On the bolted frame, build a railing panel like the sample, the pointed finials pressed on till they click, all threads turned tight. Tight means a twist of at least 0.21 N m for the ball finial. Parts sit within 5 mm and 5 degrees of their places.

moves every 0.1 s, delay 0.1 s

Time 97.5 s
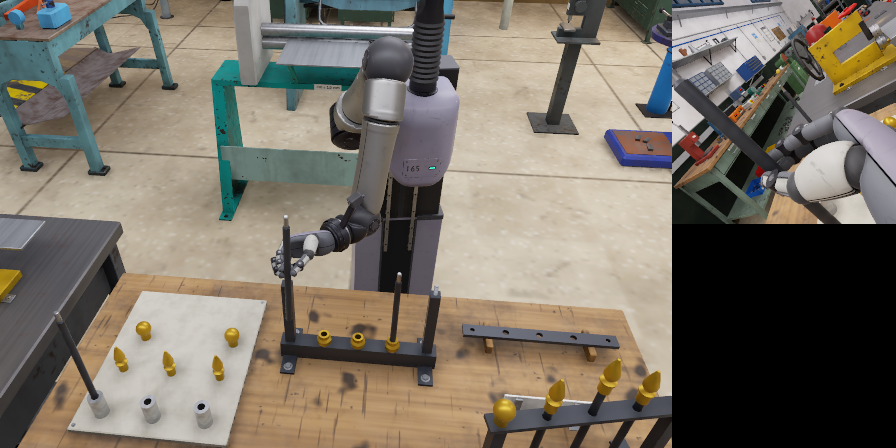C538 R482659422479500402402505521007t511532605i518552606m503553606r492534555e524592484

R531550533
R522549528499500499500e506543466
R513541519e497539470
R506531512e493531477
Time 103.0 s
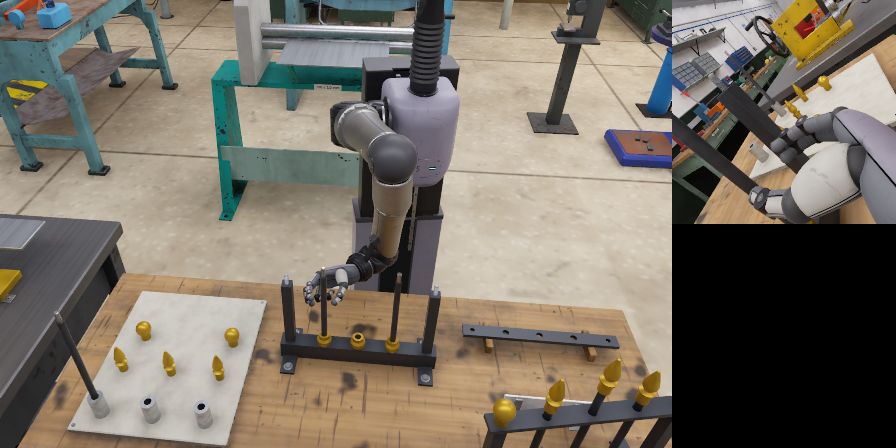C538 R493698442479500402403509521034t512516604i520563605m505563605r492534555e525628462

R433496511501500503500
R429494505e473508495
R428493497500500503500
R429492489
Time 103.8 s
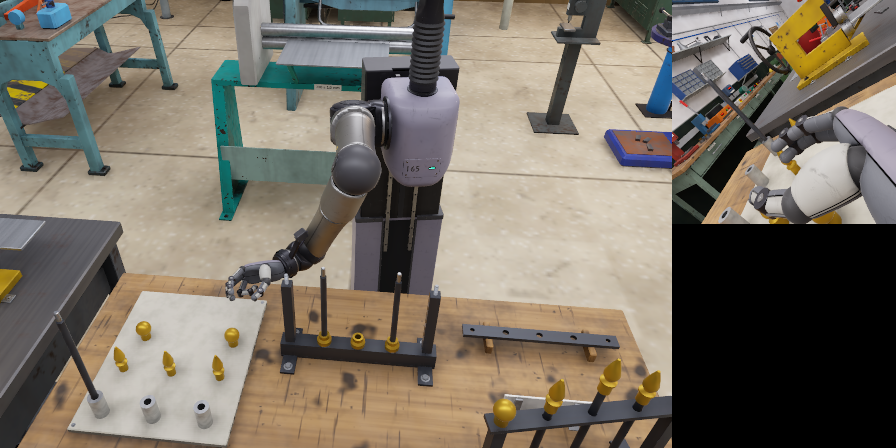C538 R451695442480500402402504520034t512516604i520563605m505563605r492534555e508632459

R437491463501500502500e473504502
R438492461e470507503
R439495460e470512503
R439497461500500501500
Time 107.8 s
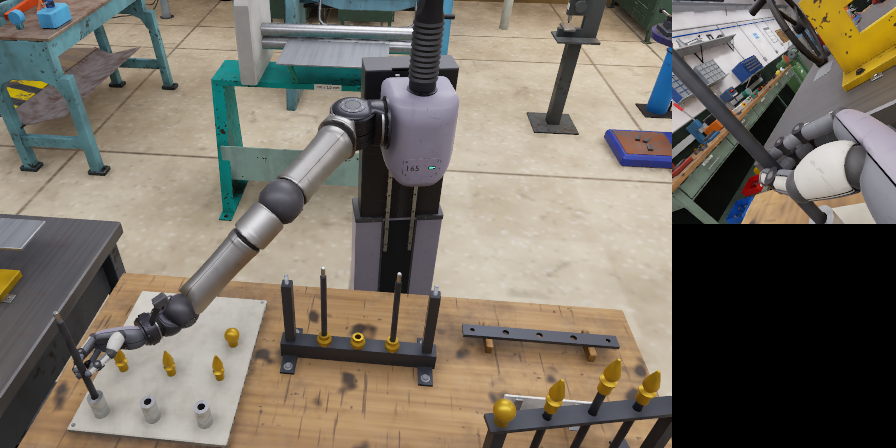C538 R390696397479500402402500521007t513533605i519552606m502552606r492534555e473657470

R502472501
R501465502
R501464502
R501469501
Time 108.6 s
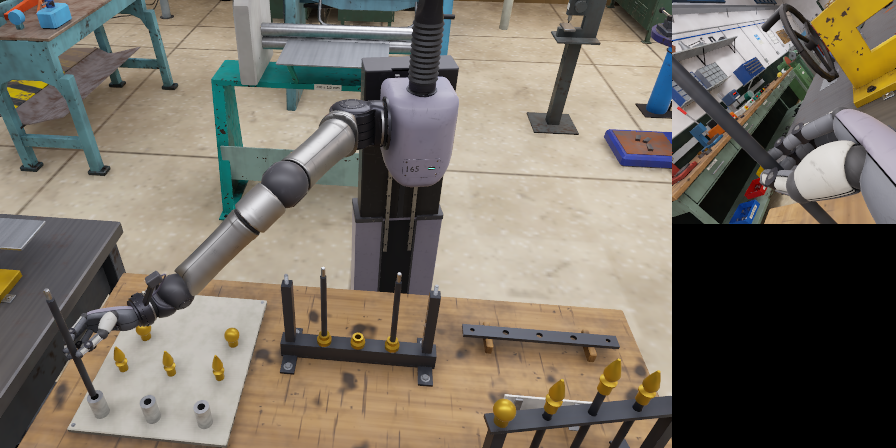C538 R390682397480500402402500520007t512533605i518552606m502553606r492534555e476644467

hold
hold
hold
hold
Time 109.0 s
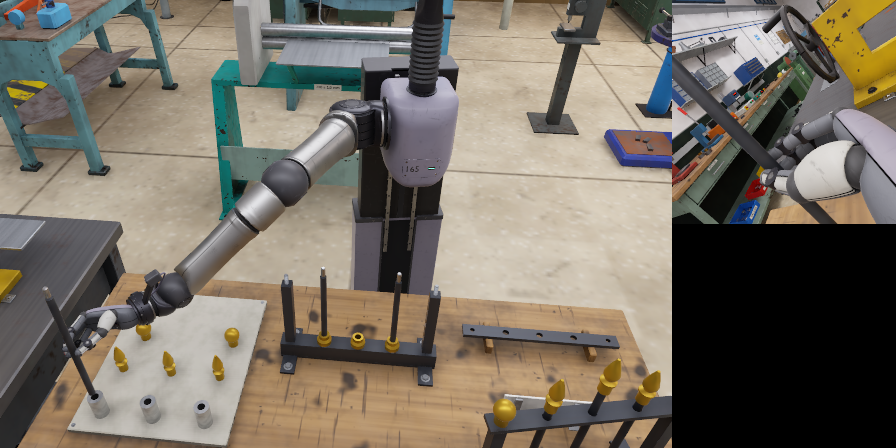C538 R390682397480500402402500520007t512533605i518552606m502553606r492534555e476644467

R502497502
hold
hold
R502497501
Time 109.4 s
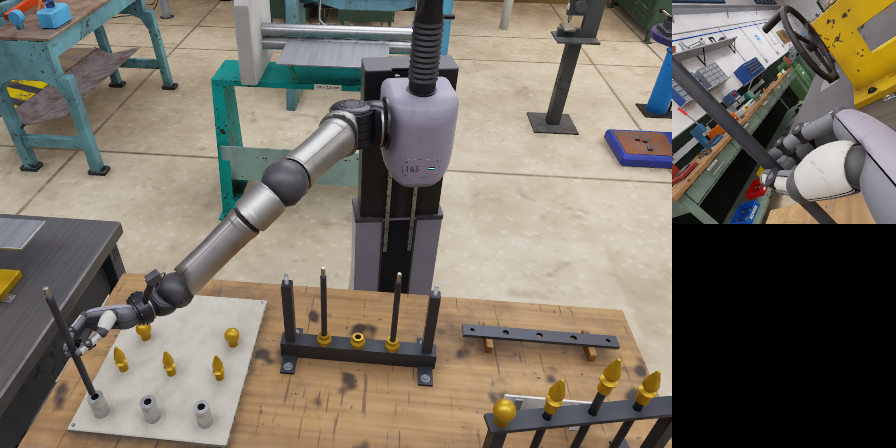C538 R390682398479500402402500521007t512533605i518552606m502553606r492534555e476644467

hold
hold
R504491503
R509483505500501500500
R521474511500502500500
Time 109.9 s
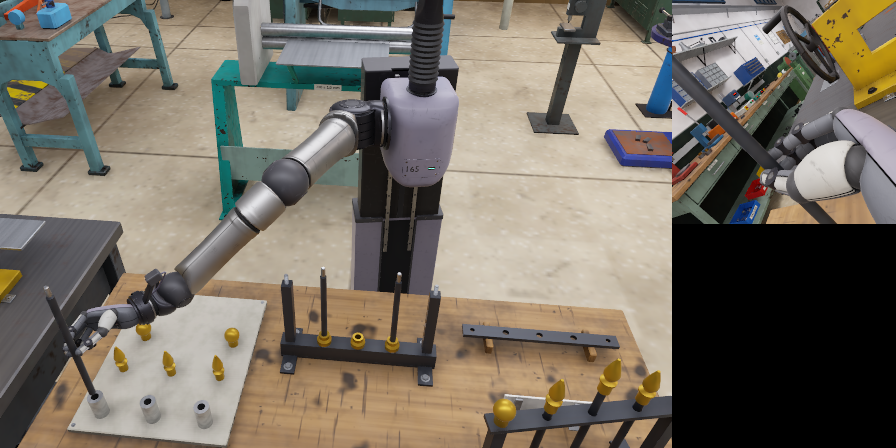C538 R390682398479500402402500521007t512533605i518552606m502553606r492534555e476643467

R535468518500503500500e533455491
R549466523500503500500e545448492
R558465526499503500500e552447496
R563466527499503500500e555449501
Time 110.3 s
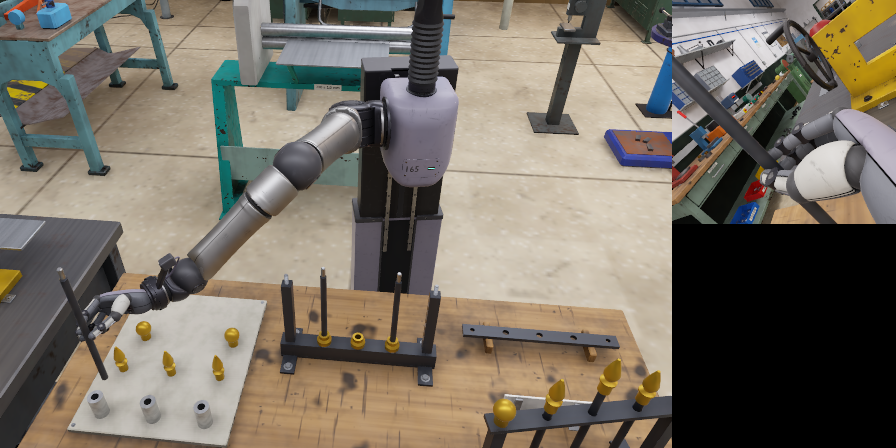C538 R399674401477500403403500523007t512533605i518552606m502553606r492534555e485631464

R566468526e556453506
R568470525499502500500e558458510
R570472523e560463514
R571474521500501500500e561467518
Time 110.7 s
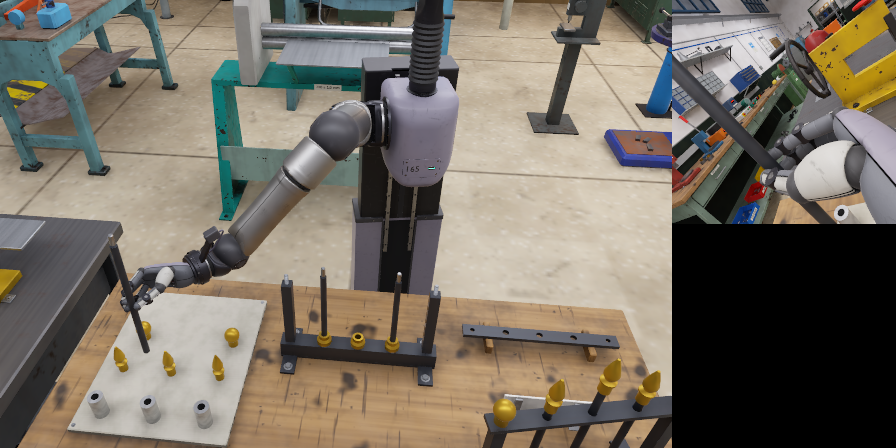C538 R418664409475500403403501525007t512533605i518552606m502553606r492534555e502615465

R571476519500501500500e560470522
R572478518e549467529
R573480517e536463535
R573482516500499500500e522460540
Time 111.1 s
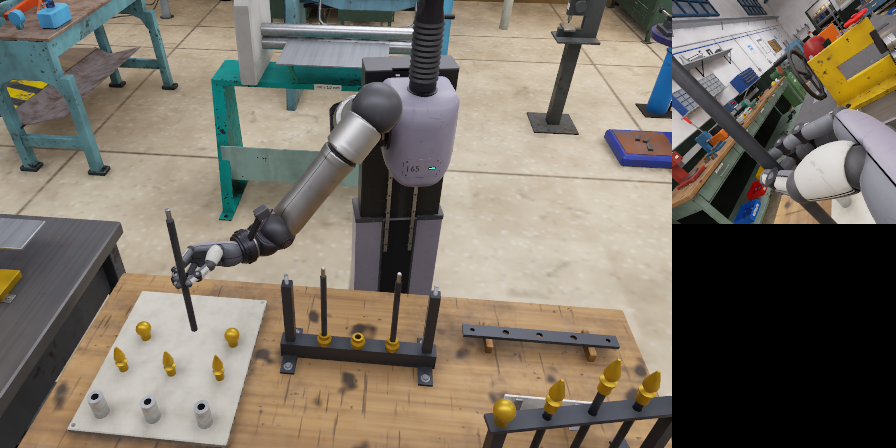C538 R440657415473500404404501527007t512533605i518552606m502553606r492534555e520605471

R574484514e512461541
R575486513500498500500e503465540
R576488513500497500500e496469536
R577491513500497500500e491475529
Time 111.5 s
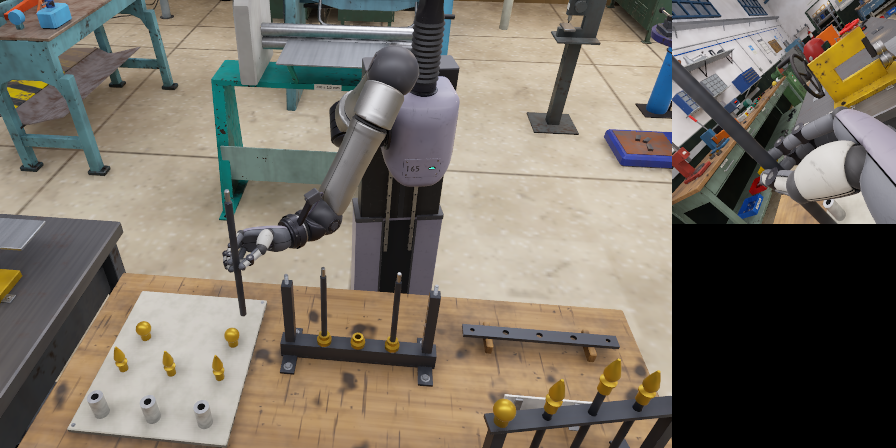C538 R459652419474500404404502526007t512533605i518552606m502553606r492534555e526593483

R577495514500496500500e491482521
R576502516499496500500e494491511
R574509517499495500500e495499499
R569520519500495500500e505510488
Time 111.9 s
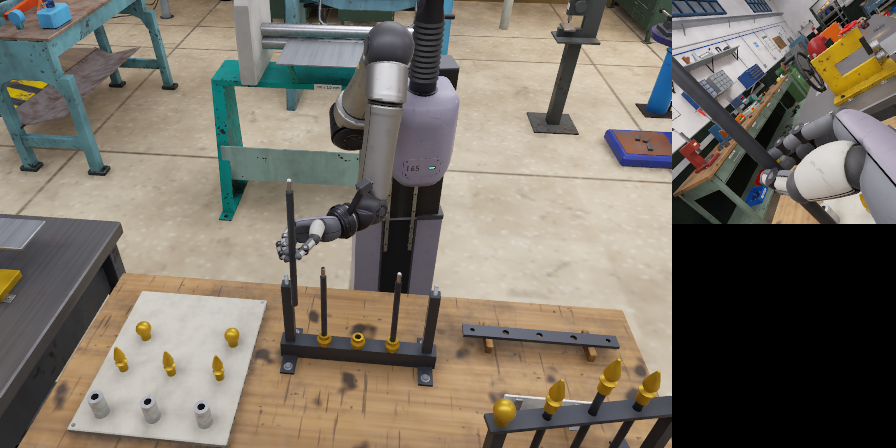C538 R485650423477499403403502523007t512533605i518552606m502553606r492534555e524587491

R563532521500495499500e509520476
R551546520500494499500e513534463
R540556518500494499500
R527560514500494500500
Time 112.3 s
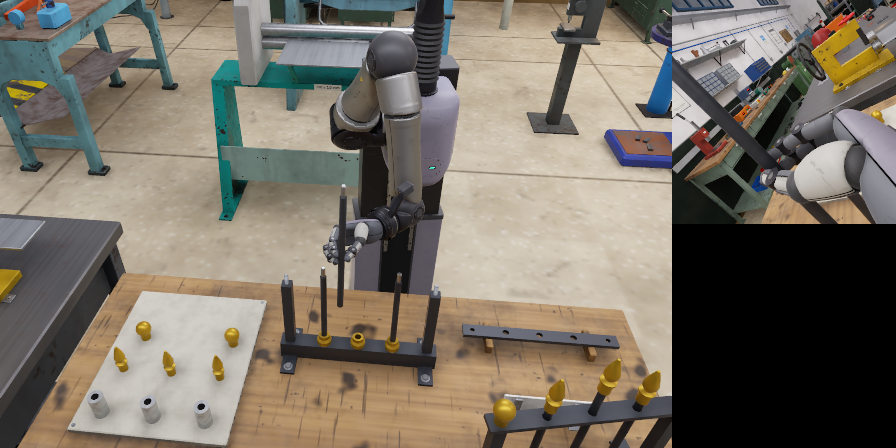C538 R505659429482499402402502518007t512533605i518552606m502553606r492534555e526591485

R516558510500494500500
R509547507e510545470
R504534504e497535476
R501520502e492522484
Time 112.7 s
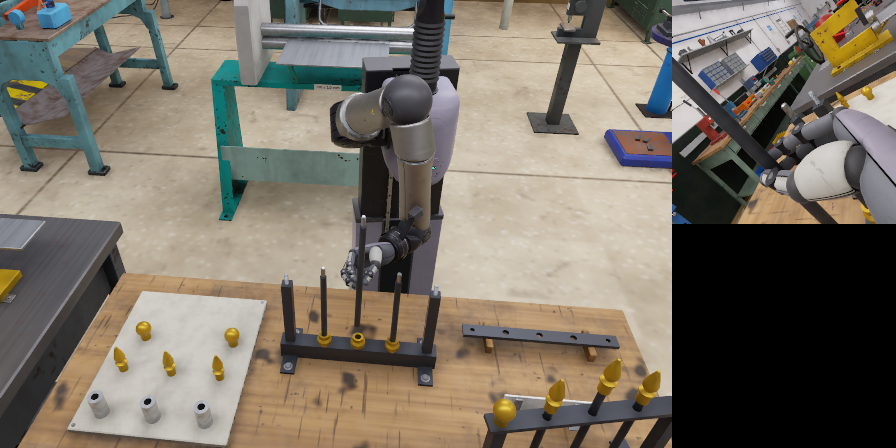C538 R512677432488499401401502512007t512533605i518552606m502553606r492534555e532607473

hold
hold
hold
R501499502500499500500
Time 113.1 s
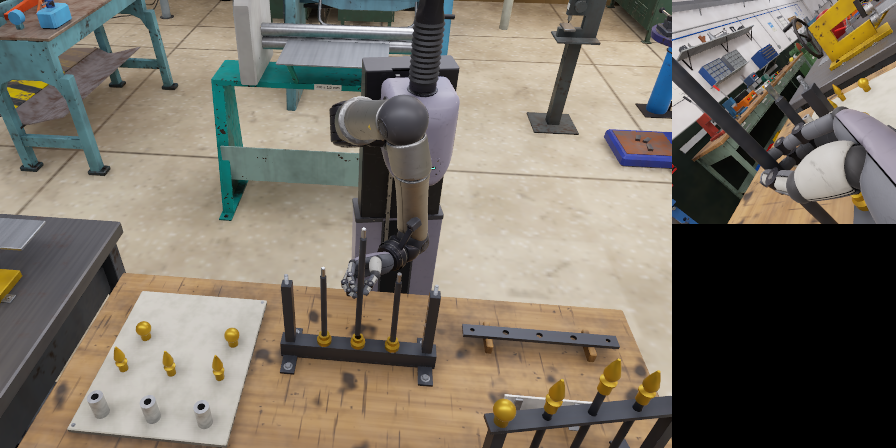C538 R512682432489499401401503511007t512533605i518552606m502553606r492534555e530612469

hold
hold
hold
R501500500
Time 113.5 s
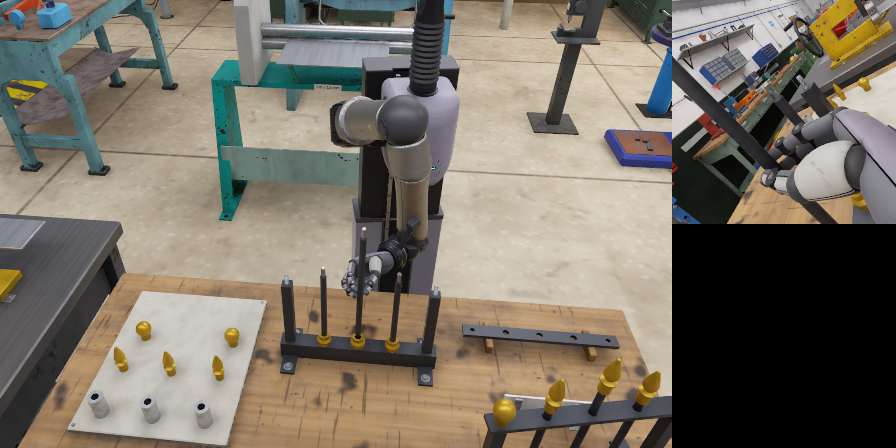C538 R512682433490499401401503510007t512533605i518552606m502553606r492534555e530612469

R500501500500500499500
R500503501
R500504501
R500506501500500499500
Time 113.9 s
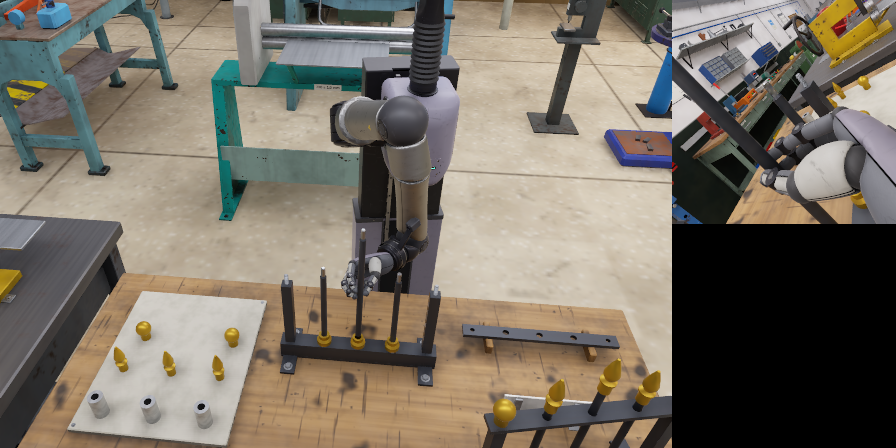C538 R512683432490499401401503510007t512533605i518552606m502553606r492534555e530612469

R500509501
R501512501
R501515501
R501516500
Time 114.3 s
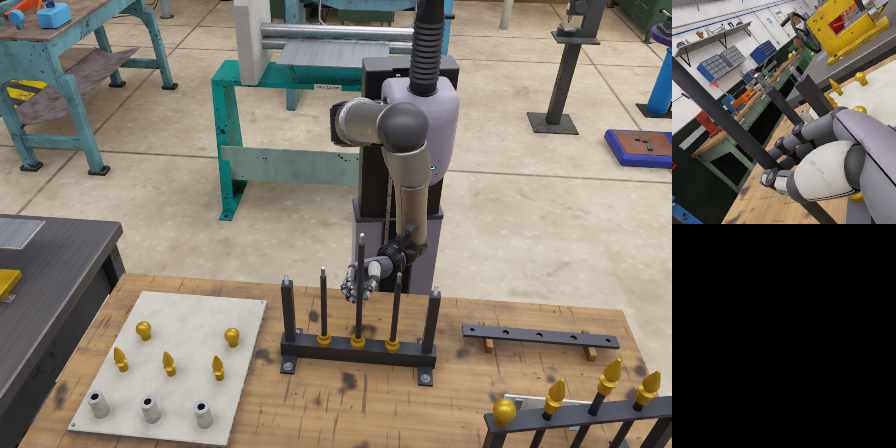C538 R512686432490500401401504510007t512533605i518552606m502553606r492534555e530615468

R501519500
R500522501
R501523501
R501521501
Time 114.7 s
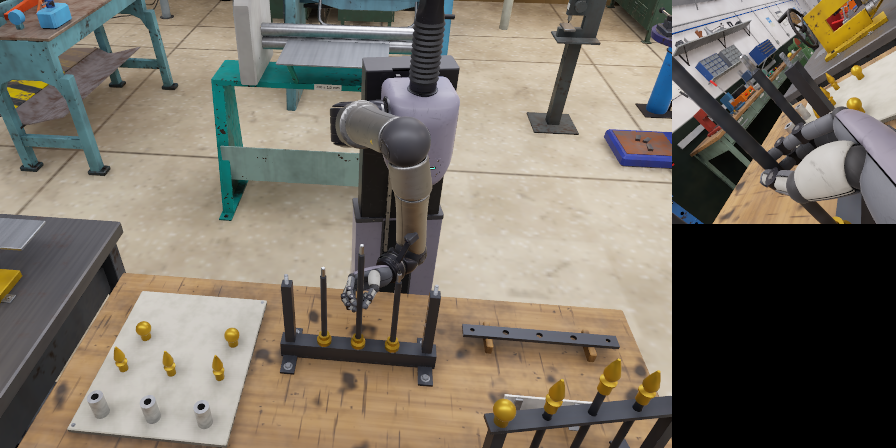C538 R512691432490499401401504510007t512533605i518552606m502553606r492534555e532621466

R501516501
R500511501
hold
hold
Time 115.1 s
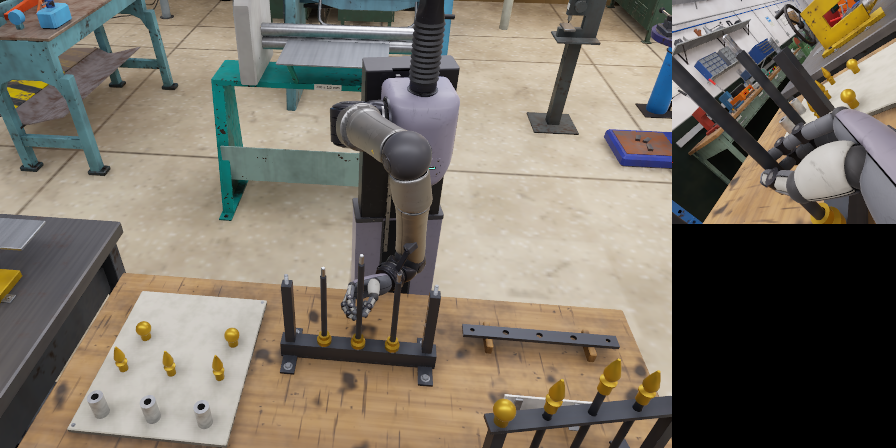C538 R512697432490499401401504510007t512533605i518552606m502553606r492534555e533627464

hold
hold
Rt499502499i500496499m500496499
Rt499500500i499500500m500499500
Rt500499500i500502500m500502500
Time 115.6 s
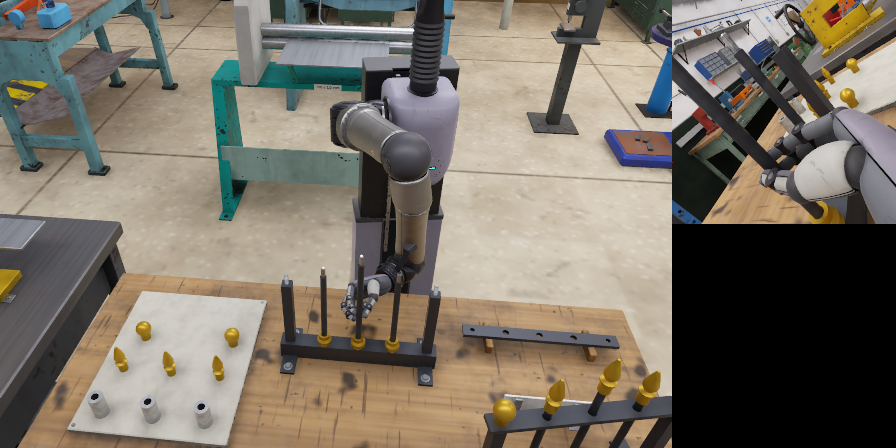C538 R512698432490499401401504510007t512533605i519552606m502553606r492534555e533628464

Rt500498500i500503500m500503500
Rt500497500i500504500m500504500
Rt500490500i500507500m500508500
Rt500486499i501510499m501511499
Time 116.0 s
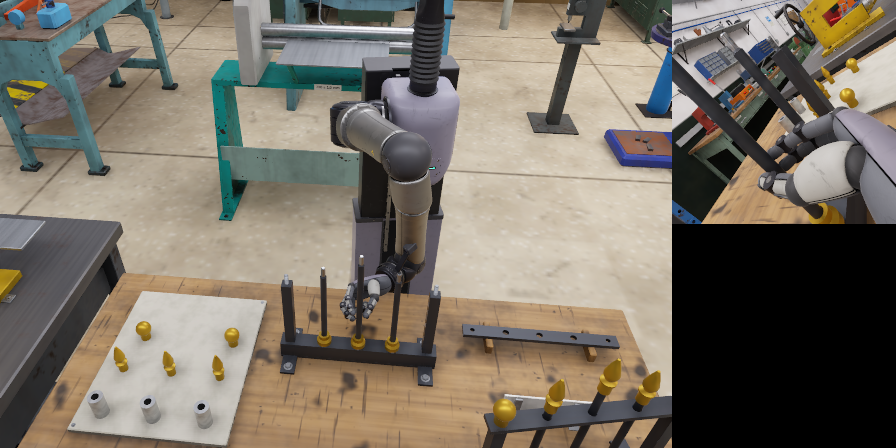C538 R512698432490500401401504510014t512529605i518556606m502556606r492534555e533628464

Ri501506499m502507499
Rm502502499
Rt501497500i501500500m502498500
R500500500
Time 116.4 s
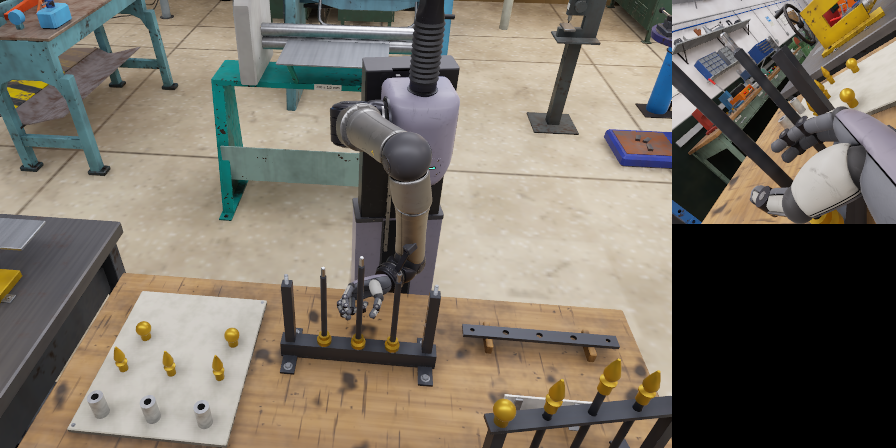C538 R512698432490500401401504510034t512517604i519563605m504564605r492534555e532628464

Rm501499500
hold
R500500500
hold
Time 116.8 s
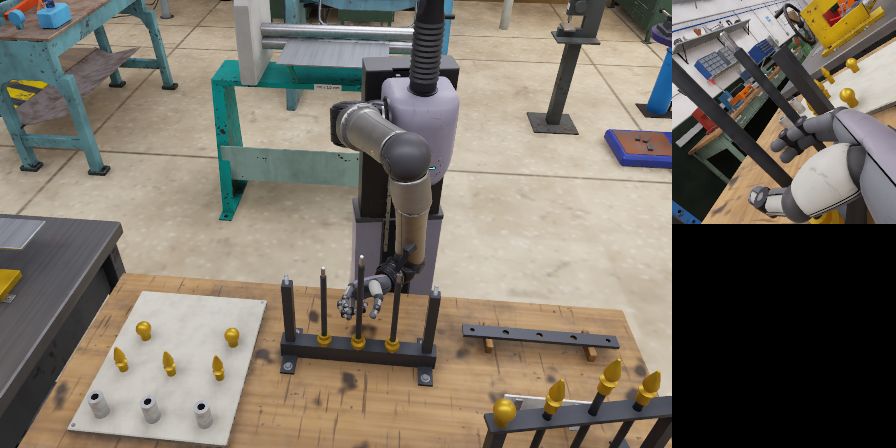C538 R512698432490500401401504510034t513516604i520563605m505562605r492534555e532628464

hold
R501500508t500494500i500506500m500506500
R502500515
R504500521
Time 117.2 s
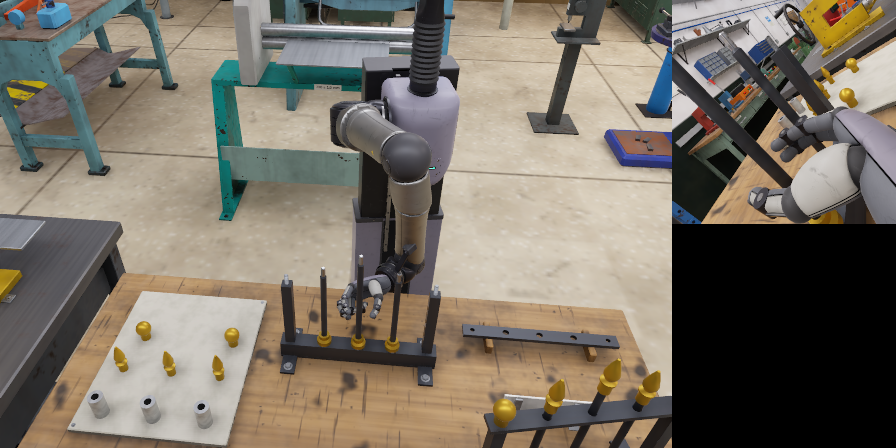C538 R512698433490500401401504510039t513514605i520565606m505565605r492534555e532628464

R507500521501498500500
R516501518504494500500
R525502513507490500500
R536504510510485500500
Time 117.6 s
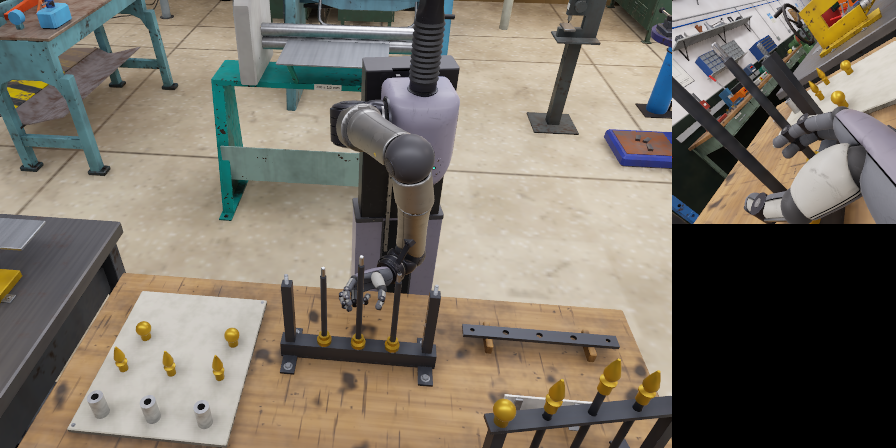C538 R514698438491501400400504509046t513510604i520568605m505568605r492534555e534629464

R542505509512483501500e507495504
R546506509514480501500e505494504
R546506508514480502500e499495501
R545506507514479503500e499493501
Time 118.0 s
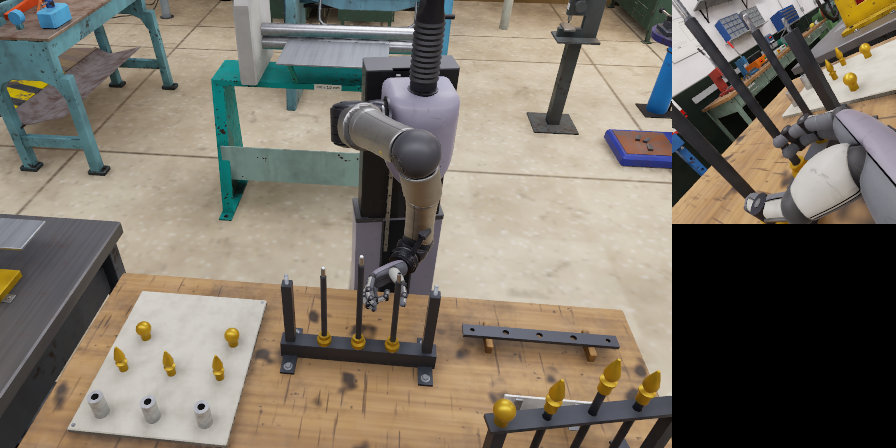C538 R528701442511515402401504490046t513510604i520568605m505568605r492534555e537627466

R544506507514479504500e500493502
R544505506514479505500e495493500
R543505506514480505500e495492500
R542505505514480506500e493491500
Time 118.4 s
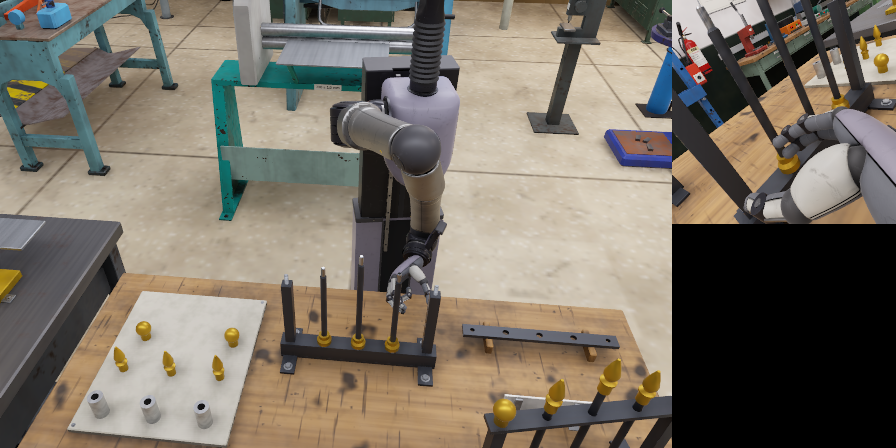C538 R541703443529528408404503471046t513510604i520568605m505568605r492534555e537625466

R542506503514480507500e490492498
R541506499514479508500e487492498
R541505495513479509500e483494496
R539505492513480509500e486491498
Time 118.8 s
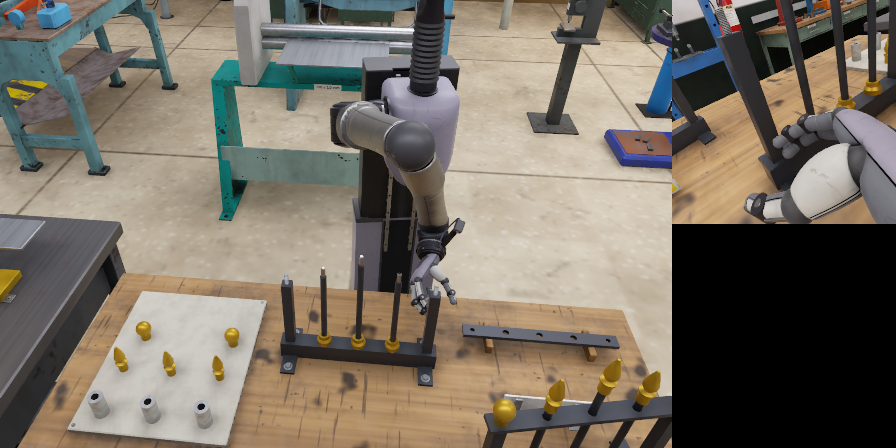C538 R556706445546546424414502450046t513510604i520568605m505568605r492534555e534623466

R539505492512480510500e492489501
R539505492512480510500
R539505493511480511500
R539505493511480512500
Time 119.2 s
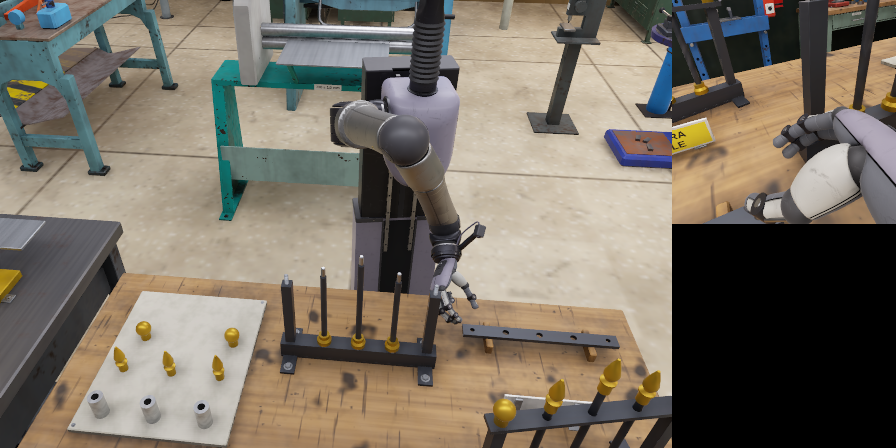C538 R567708443554559440424502435046t513510604i520568605m505568605r492534555e531620466

R538505494510480513500e500493503
R538505494510480513500e497498500
R537505494509480513500e499499500
R537505495508480514500e505499502
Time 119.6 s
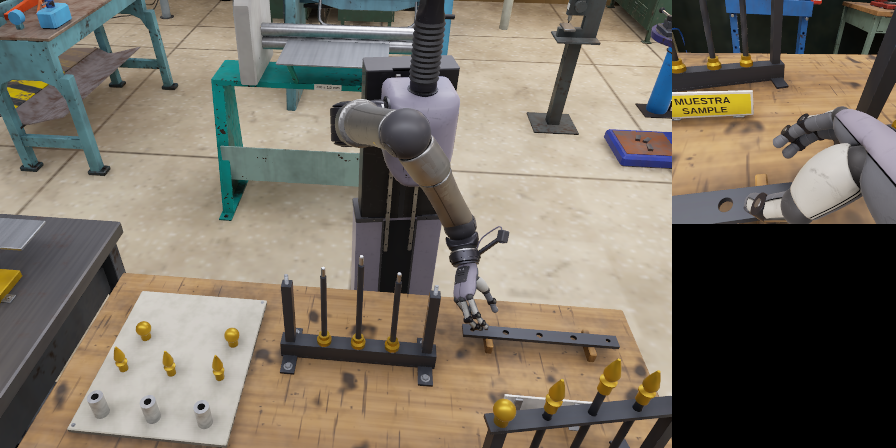C538 R580710441555574461442501419046t513510604i520568605m505568605r492534555e531618467

R537505495507480515500e507501502
R537505496507480515500e507506500
R537505496506481515500e505510498
R536505496505481515500e506514497
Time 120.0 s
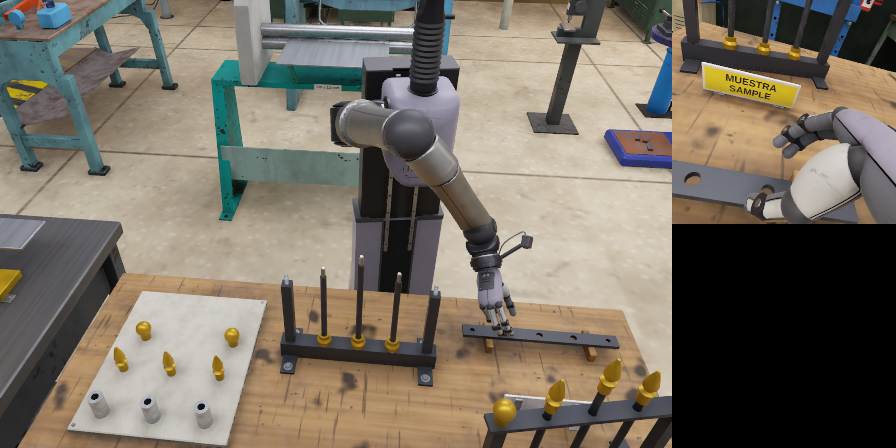C538 R592713440549584479460500408046t513510604i520568605m505568605r492534555e533618468

R535505497504481516500e508517497
R534505497504481516500e510519497
R531507498503482515500e509520497
R524509499502486511500e509521497
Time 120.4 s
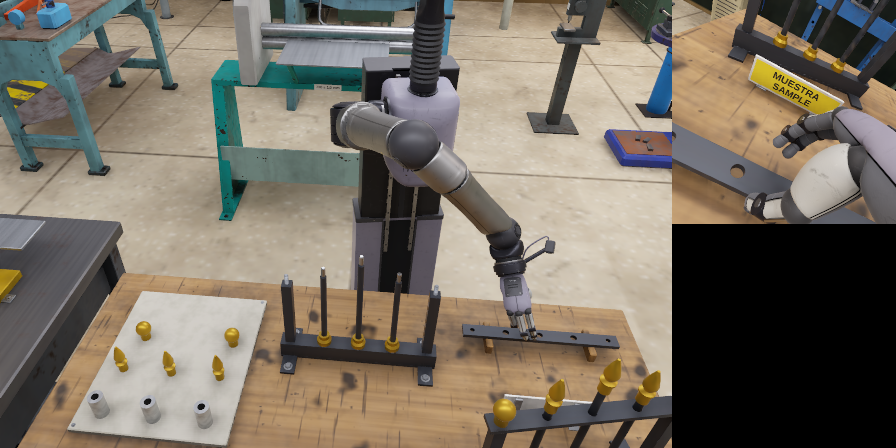C538 R601714439539592491476500403046t513510604i520568605m505568605r492534555e535623467

R515512500501491507500e505521496
R508514500e503520496
R503516500500498502500e499521495
R501512500
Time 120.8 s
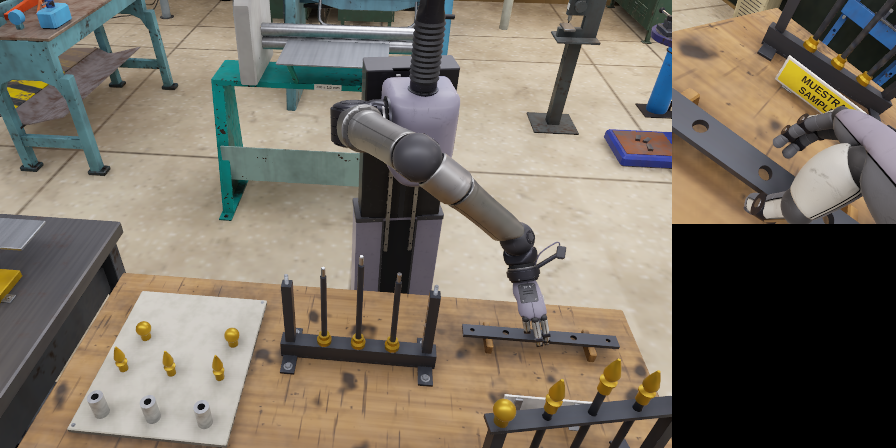C538 R607719439530595497489500401046t513510604i520568605m505568605r492534555e537629466

hold
hold
hold
R500500501
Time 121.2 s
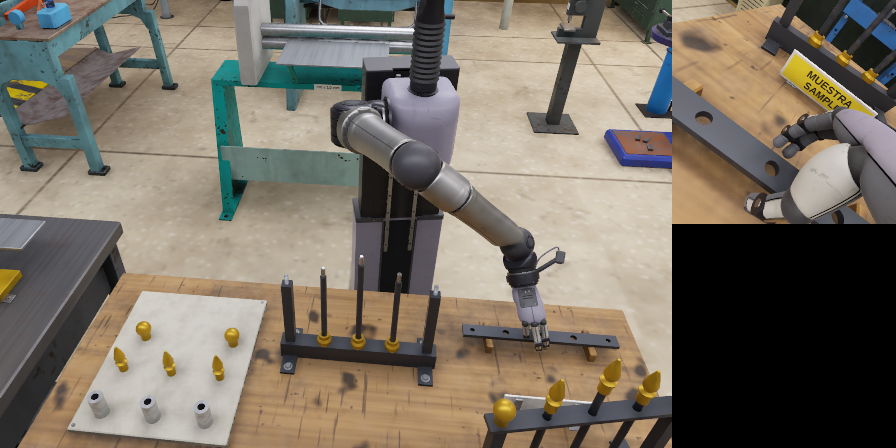C538 R607721438529596497489500401046t513510604i520568605m505568605r492534555e537633465

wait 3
Rt500506500i500495500m500495500
hold
Ri500495500m500495500
Rt500504500i500495500m500495500
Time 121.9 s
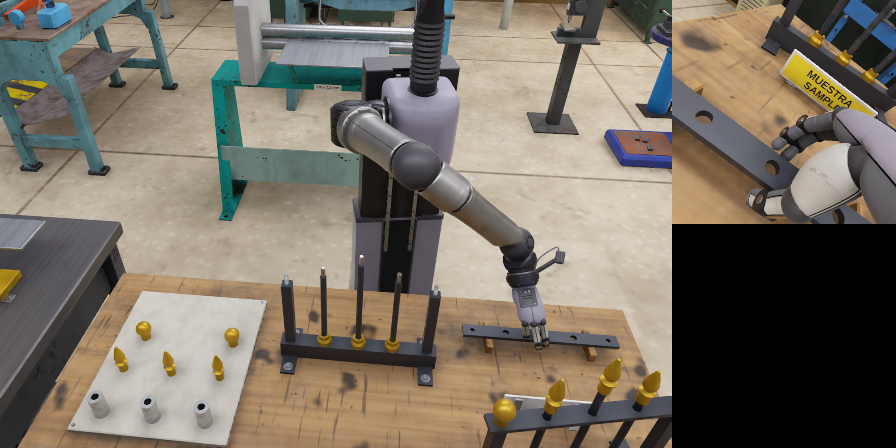C538 R607721438529596497489500401037t513515605i520564605m505564605r492534555e537633465

Rt500504500i500494500m500495500
Rt500504500m500495500
Rt500504500i500494500m500495500
Rt500504500i500500499m500501500
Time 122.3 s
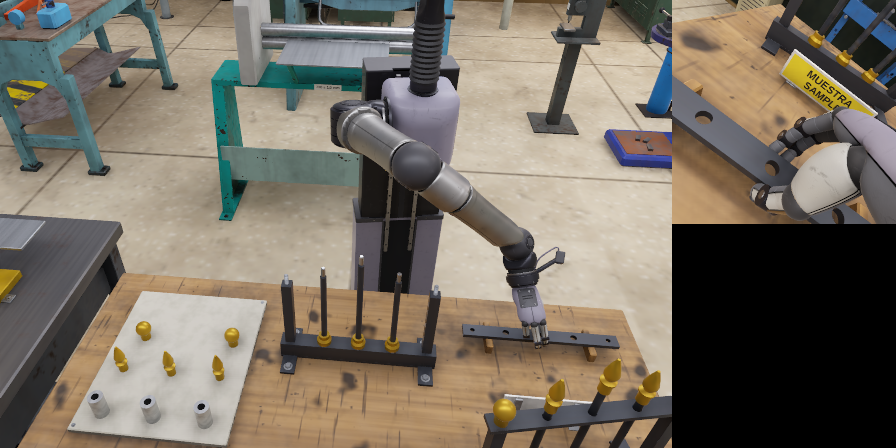C538 R607721438529596497489500401029t513519605i520560606m505560605r492534555e537633465

Rt500503499i500497499m500498499
Rt501513497i499493498m500493498r500500498
Rt502521493i498487497m499488496
Rt502524492i498486496m499487495r500500497
Rt502524492i498486496m499487495
Rr500500498
Rr500500498
Rr500500498
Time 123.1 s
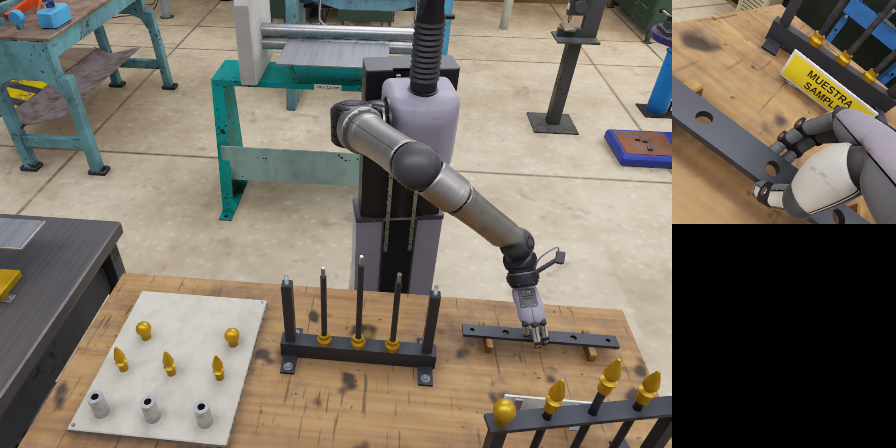C538 R607721438529596497489500401025t513521604i520558605m505558605r492534552e537633465

hold
Rr500500498
hold
R500496501
R500490501r500501498e495498498
R496484500499500499500e489492497
R489478500e483486496
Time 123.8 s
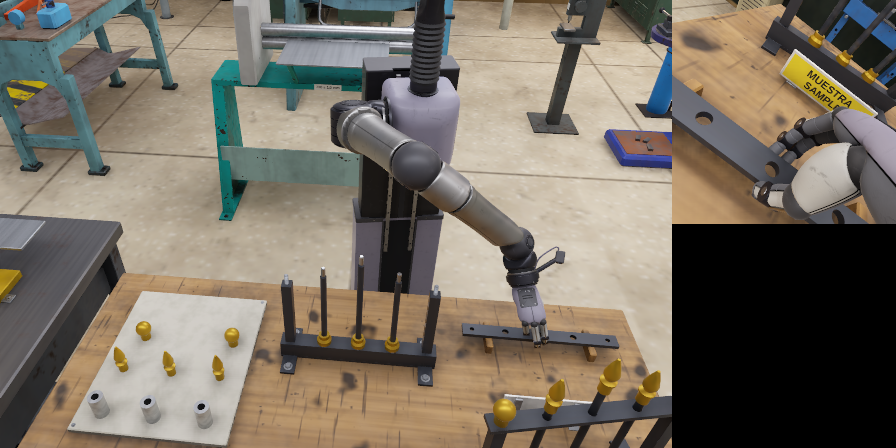C538 R607721439529596497489500401025t512521604i519558605m504558605r492534549e537633465

R477471500497500498500e475477496
R464462501496501498500r500501499
R455454502495501498500
R451448503495501498500
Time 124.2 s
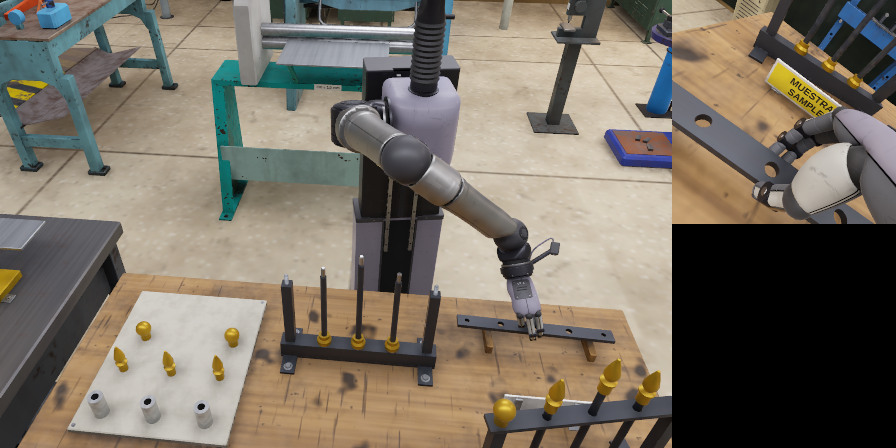C538 R602714438531595495489498401025t512521604i519558605m504558605r492535547e530627463

R449445504496500498500
R450443505496500498500
R451442505496500498500
R453442505497500498500
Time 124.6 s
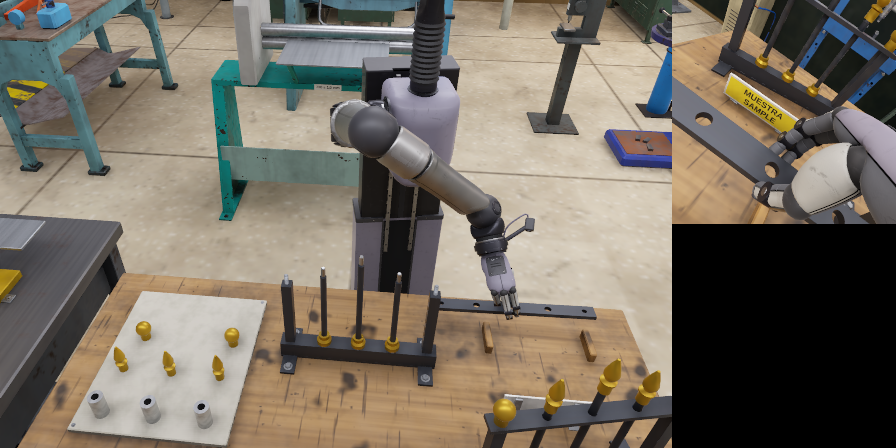C538 R586698438533594490488494401025t512521604i519558605m504558605r492536547e514613465

R453442504e438467531
R453441504498500499500e437472536
R453442503
R452442502
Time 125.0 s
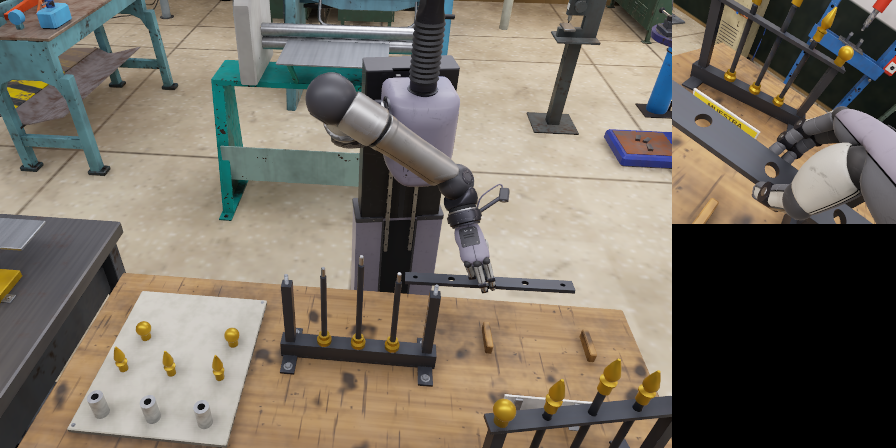C538 R571680439534593487488491401025t512520604i519557605m504558605r492536547e495602474

R451445501501500500500e435495544
R448447500502500501500e436505544
R445452497
R441457495503499502500
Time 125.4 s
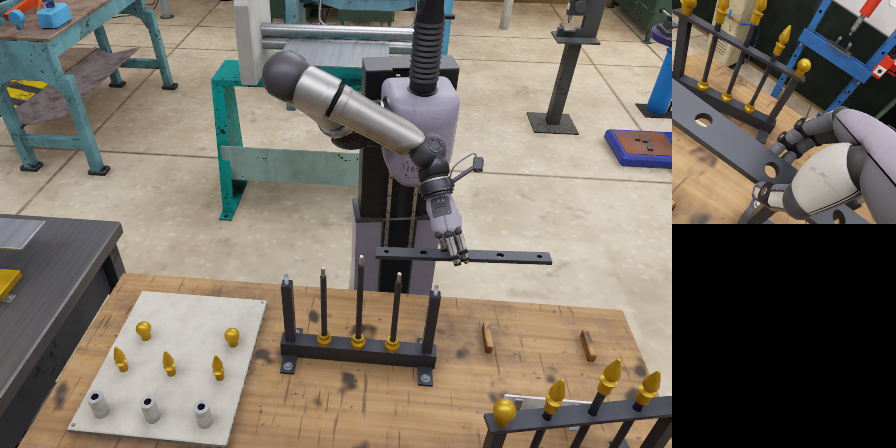C538 R556663439535593487488491401025t512520604i519557605m504558605r492536547e475599488

R438465492503499502500
R436472490504499502500e452539531
R434483487505499503500e457546525
R433492485505499503500
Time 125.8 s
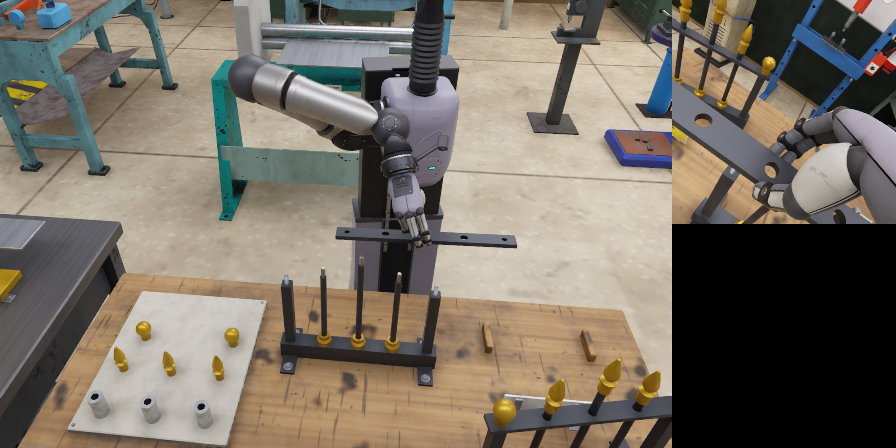C538 R539653438533594490488493401025t512520604i519557605m504558605r492536547e458606500

R437501485505499503500
R447507486504500503500
R462510490503500502500
R478512494502500502500
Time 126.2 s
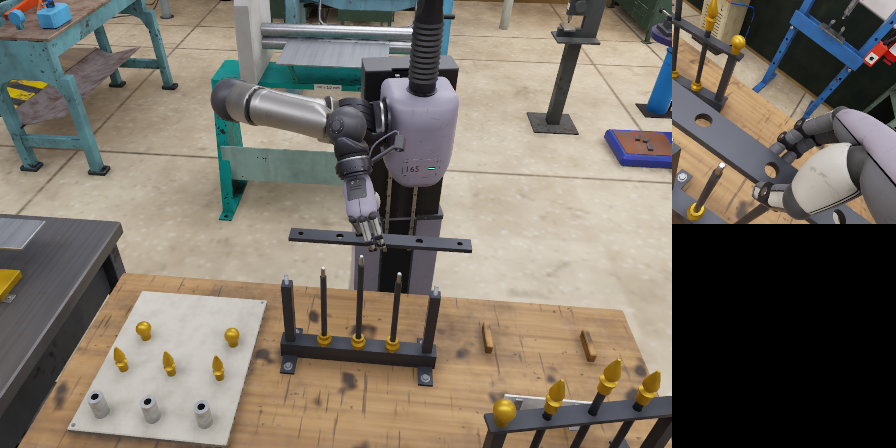C538 R516651433531595496489499401025t512520604i519557605m504558605r492536547e448620506

R490510498
R497506500
R500502501
hold
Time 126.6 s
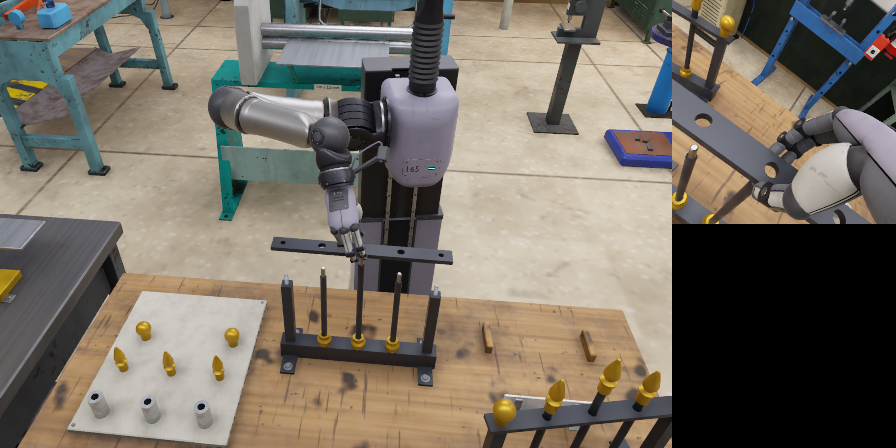C538 R510655431530595498489501401025t512520604i519557605m504558605r492536547e446624508

hold
hold
hold
hold
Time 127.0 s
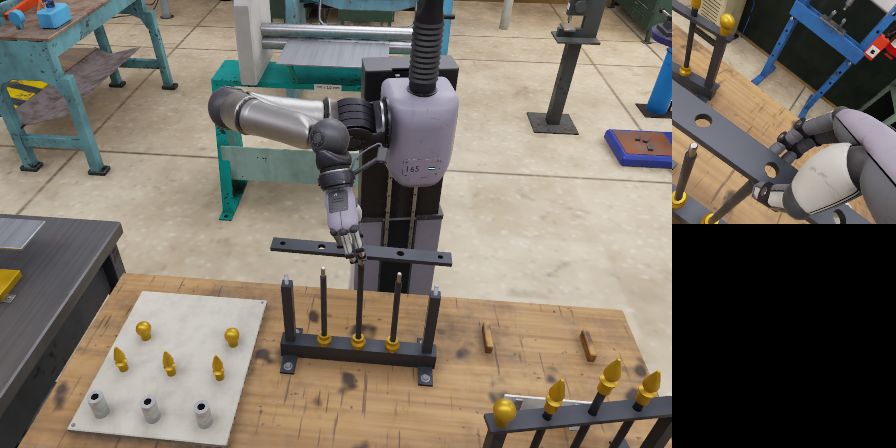C538 R510656431529596497489501401025t512520604i519557605m504558605r492536547e446624508

hold
R502497501
hold
hold
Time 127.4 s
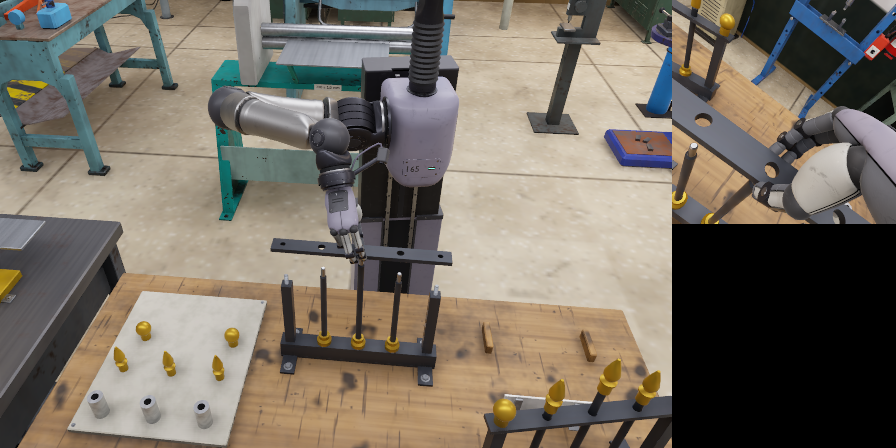C538 R510656431529596497489501401025t512520604i519557605m504558605r492536547e446624508

hold
hold
hold
R501498501
R501499501501500499500
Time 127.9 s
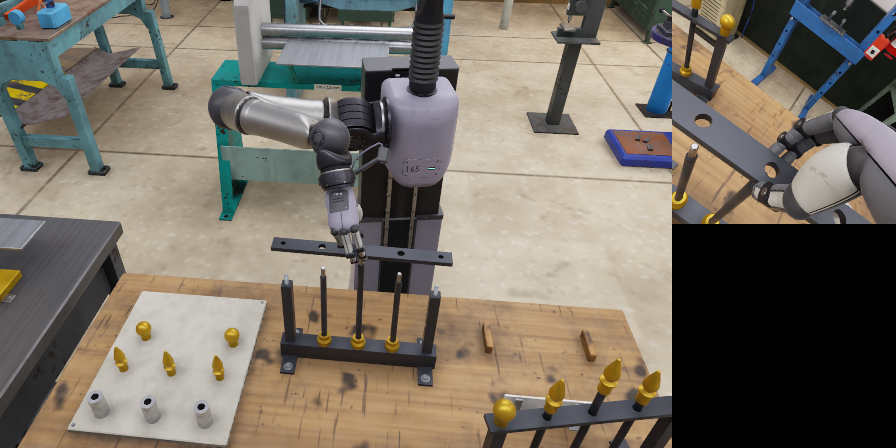C538 R511655431529596497489501401025t512520604i519557605m504558605r492536547e446624508

R502500501
R502504501
R502508501501500499500
R501514501t503525491i499488497m500489496
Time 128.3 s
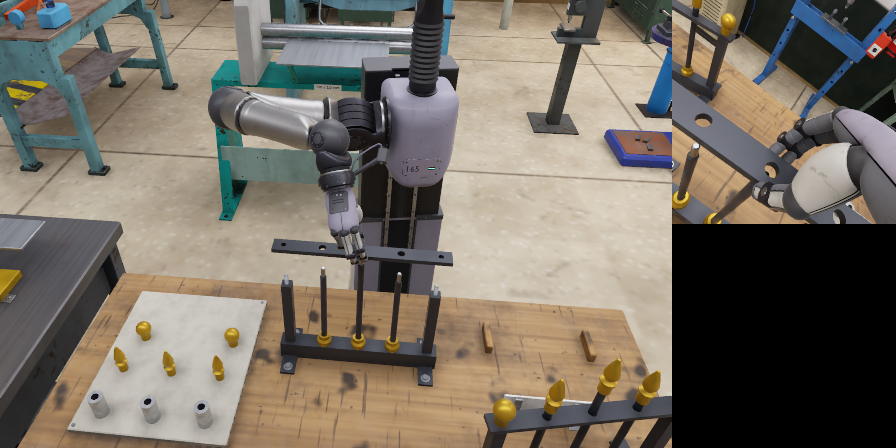C538 R511656431530595498489501401025t512520604i519557605m504558605r492536547e446624508

R501518501
R501520501
R501521501
R501521501
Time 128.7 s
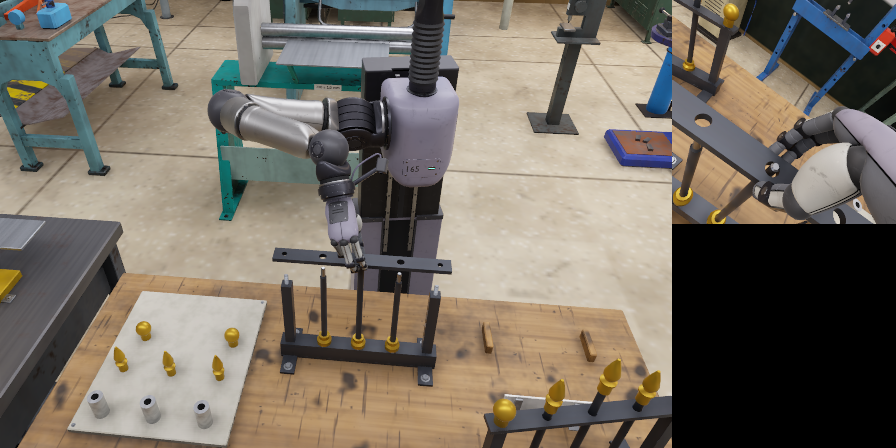C538 R511662431531595499489502401025t512521604i520558605m505558605r492536547e445626507

R501520501
R501516501
R501511501
hold
